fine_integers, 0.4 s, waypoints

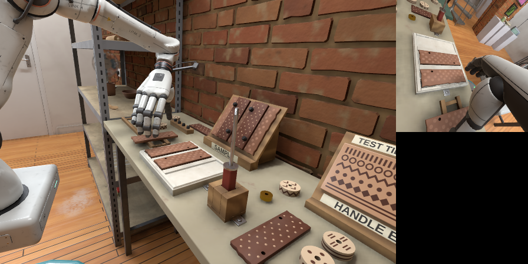R 536 99 84, -2 1 -100, -51 -86 0, 136, tips 22 -32 165, 30 165 166, 6 166 167, -18 167 162, -40 163 134. Base. Camera 362 -615 324, 38 86 -34, 92 -39 5
53595,9917,8380,-30292,8236,271,13630,2160,-3224,16532,2979,16473,16594,595,16582,16717,-1763,16689,16184,-3971,16270,13438,0,0,0

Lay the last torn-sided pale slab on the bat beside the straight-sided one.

53037,13121,7586,-27654,14646,290,13630,2162,-3239,16524,2980,16475,16591,597,16569,16767,-1761,16690,16179,-3966,16280,13435,12,1,1
